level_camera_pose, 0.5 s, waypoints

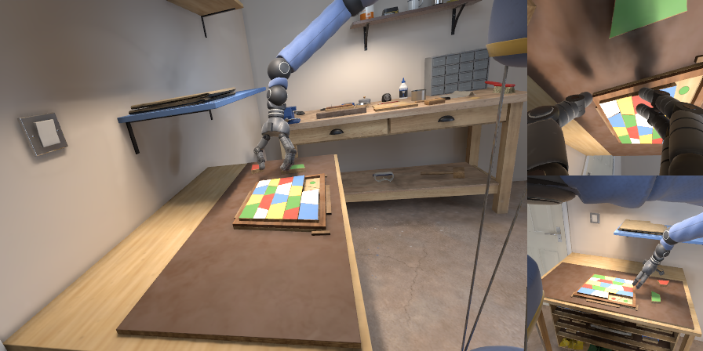R -12 308 998, -20 92 -34, 88 1 -48, 76, tips 0 -50 177, 15 49 178, -15 48 178. Base. Camera 388, -5 32 94, 99 16 0
R497577500480592466588501452076t500500500i500500500m500500500 B500500500

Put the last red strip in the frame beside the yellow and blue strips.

R479581544467577445577489437076
